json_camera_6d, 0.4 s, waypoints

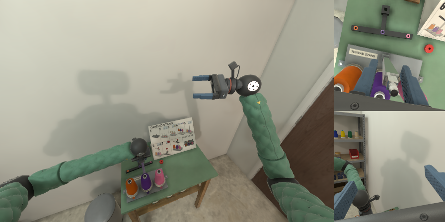R 127 -108 492, -99 -2 16, 12 -77 62, 110. L -166 319 735, -10 64 76, 95 -17 28, 38. Camera 886, 0 -84 -54
{"right": {"position": [0.127, -0.108, 0.492], "rotation": [-0.113, -0.635, -0.764, 0.117, -0.772, 0.624], "gripper": 0.110}, "left": {"position": [-0.166, 0.319, 0.735], "rotation": [-0.310, -0.749, 0.585, 0.945, -0.174, 0.276], "gripper": 0.038}}

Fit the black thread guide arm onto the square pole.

{"right": {"position": [0.127, -0.108, 0.491], "rotation": [-0.113, -0.634, -0.765, 0.117, -0.773, 0.624], "gripper": 0.110}, "left": {"position": [-0.170, 0.312, 0.737], "rotation": [-0.310, -0.749, 0.585, 0.945, -0.177, 0.275], "gripper": 0.038}}
